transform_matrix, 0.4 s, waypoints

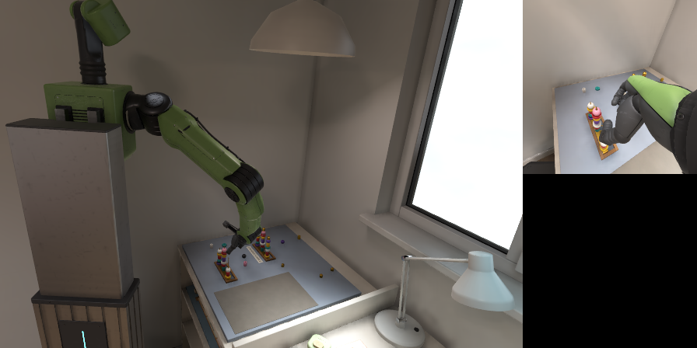R 216 -395 910, 16 45 -88, 96 -28 3, 20, tips 17 22 106, 17 72 108, 7 43 74, -10 41 65. Base. Camera -880 -464 1624, 94 -3 -33, -1 -100 7
matrix: 0.236 0.958 0.162 0.216 0.847 -0.285 0.448 -0.395 0.476 0.032 -0.879 0.910; gripper: 0.020; thumb: 0.017 0.022 0.106; index: 0.017 0.072 0.108; middle: 0.007 0.043 0.074; ring: -0.010 0.041 0.065
base: 0.000 0.000 0.000

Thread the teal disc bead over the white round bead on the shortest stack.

matrix: 0.379 0.890 0.254 0.328 0.896 -0.421 0.138 -0.405 0.230 0.175 -0.957 0.866; thumb: 0.016 0.022 0.107
